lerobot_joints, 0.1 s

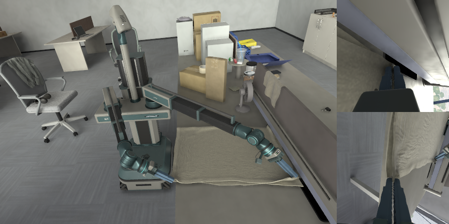R joints -23 185 180 51 -67 12, 770 328 26, 7 81 -58, -4 58 81, 3. L joints 45 215 216 -5 -33 82, 771 908 33, 55 63 -55, 53 24 81, 4. Torso joints 426. Camera 1442 432 848, -84 -9 -53, -5 99 -10
{"right_j1.pos": -23.3, "right_j2.pos": 185.4, "right_j3.pos": 180.1, "right_j4.pos": 51.3, "right_j5.pos": -67.4, "right_j6.pos": 12.0, "right_grip.pos": 3, "left_j1.pos": 45.0, "left_j2.pos": 214.8, "left_j3.pos": 216.3, "left_j4.pos": -5.3, "left_j5.pos": -33.4, "left_j6.pos": 82.4, "left_grip.pos": 5, "t1.pos": 426.1}

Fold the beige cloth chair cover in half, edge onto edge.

{"right_j1.pos": -23.4, "right_j2.pos": 185.7, "right_j3.pos": 180.4, "right_j4.pos": 51.2, "right_j5.pos": -67.4, "right_j6.pos": 12.1, "right_grip.pos": 20, "left_j1.pos": 45.0, "left_j2.pos": 214.7, "left_j3.pos": 216.3, "left_j4.pos": -5.4, "left_j5.pos": -33.3, "left_j6.pos": 82.5, "left_grip.pos": 20, "t1.pos": 426.1}
